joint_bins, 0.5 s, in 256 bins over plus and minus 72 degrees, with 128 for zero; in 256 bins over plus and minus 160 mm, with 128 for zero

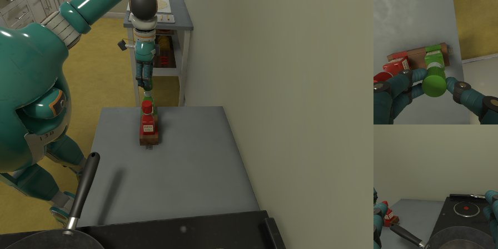R joints 17 57 75 120 -62 80 -100, 353 -412 351, 77 64 -7, 64 -77 -6, 126, tips 0 -75 146, 12 74 147, -12 74 147. L joints 146 78 -102 118 -59 84 161, 405 189 188, -1 0 -100, -12 99 0, 23, tips 0 20 145, 12 -19 146, -12 -20 146. Torso joints 417. Base. Camera 654 -358 594, -12 69 -72, 96 26 9

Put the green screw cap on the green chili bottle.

128 128 128 128 128 128 128 255 128 128 128 128 128 128 128 128 128 126 128 127 130 126 125 129 16 128 128 128 128 128 128 128 128 128 128 128 128 128
